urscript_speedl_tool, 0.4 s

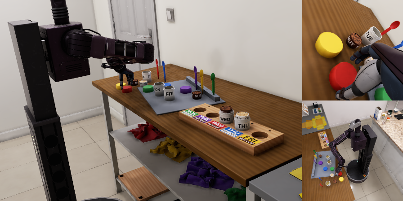R -187 512 1714, 0 100 0, 50 0 87, 67, tips 13 -1 105, 20 78 105, 5 79 105, -8 34 55, -18 33 50. Base. Camera 549, -3 34 94, 100 9 0

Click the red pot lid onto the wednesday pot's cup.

speedl(in_tool([-0.001, 0.000, 0.031, 0.00, 0.00, 0.00]), a=5)
rq_move(85)
set_thumb([0.001, 0.010, 0.000])
set_index([0.000, -0.019, 0.000])
set_middle([0.001, -0.015, 0.000])
set_ring([0.000, 0.000, 0.000])
set_little([0.000, 0.000, 0.000])
set_base([0.000, 0.000, 0.000])
